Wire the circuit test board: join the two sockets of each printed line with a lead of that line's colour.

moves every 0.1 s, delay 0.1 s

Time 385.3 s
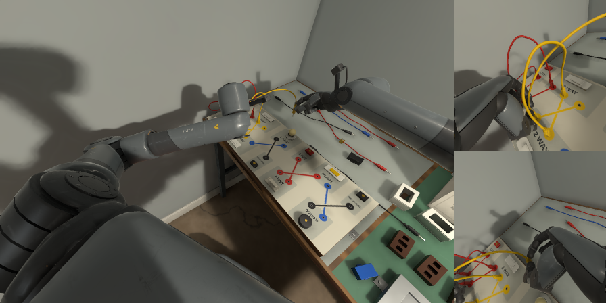C551 R560601381421560511539536585000t517534608i525555609m506545563r486543557e600554265 L509612373521598506529500404000t517464607i525446609m506456575r487460567e418591317 E528552

L498506500t500496500i500505499
L497508500t500500499i500501500
L497511500t501491495i499509494m500500499r500500499
L498513500t503481489i499516488m500500497r500500497
Rt501504499i500494496 L498514500t505475485i499521483e514501507
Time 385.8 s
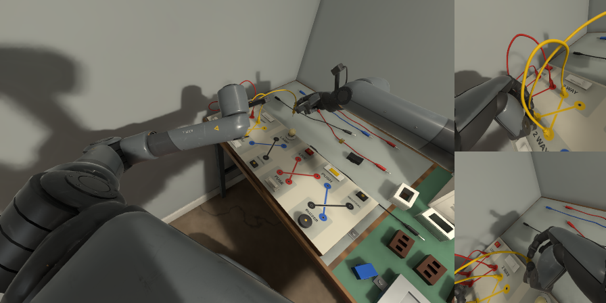C551 R560600382421560511539536585000t517534608i525555609m506545563r486543557e600554265 L509613374521597507529501404000t517463607i524449608m506456574r487460566e418591317 E528552

L498514500m500500497r500500497
L498516501m500500497r500500497
L498517501m500500497r500500497
Lm500500497r500500497
Lm500500497r500500497
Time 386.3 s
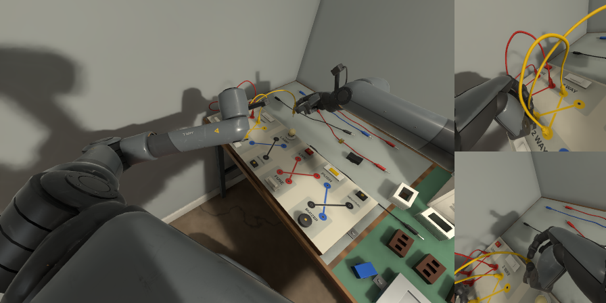C551 R560600382421560511539535585000t517534608i525555608m506545563r486543557e601554266 L509615374522597508529502404000t517462606i524450607m506456569r487460561e418591318 E528552

Lm500500497
L498515501t504477486i498519485r500499498
L498508501t503484491i499512491m500500501r500500501
L497501501497500500500t501498498i500497499m500500506r500501505
R498501500500501500500 L491495501495498498500t500509502i501487502m500501508r500501508
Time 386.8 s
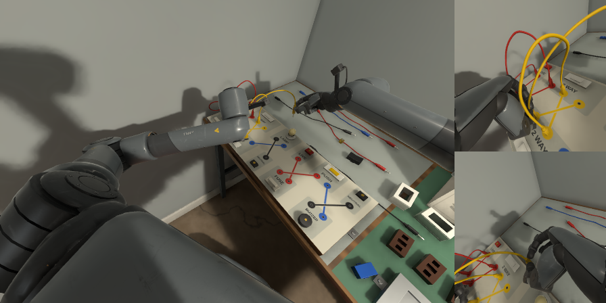C551 R560600382421560511539536585000t517534608i525555608m506545563r486543557e600554265 L509614374521597507529501404000t517462606i524450607m506456566r487459558e418591318 E528552

R496498498502502500500 L485490501493496495500t500511503i501485502m500500506
R492495496503505500500 L479486501491495492500t500510502i501488502m500500504
R488495495504508500500 L475487502489494491500t500504500i500496501
R482495494505509500500 L475489504488494490500r500500501
R478496493504510500500t501505498i500496498 L477492505487494490500i500501500e504500503
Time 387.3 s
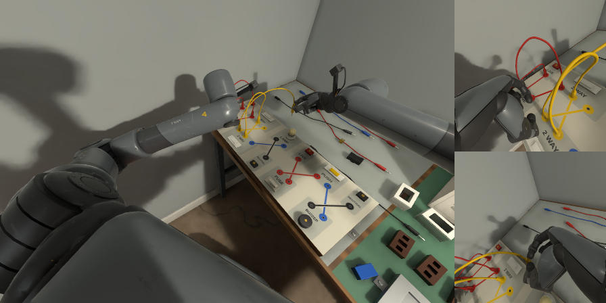C551 R558599381421559519544533583000t517534608i525555608m506545563r486543557e603553262 L502609374531595496535484408011t517473608i526435609m506457575r487460566e414591314 E528552

R474497493504511500500 L480495506487494490500t500499500
R472499493504512499500e503513494 L482498506488493489500
R471501493503513499500t501506497i500495497e500517497 L485501505489493489500
R471502494503514498500t501505498i500496498 L488504505489494490500
R472506495503515498500t501506497i500495497 L491505504489494489500
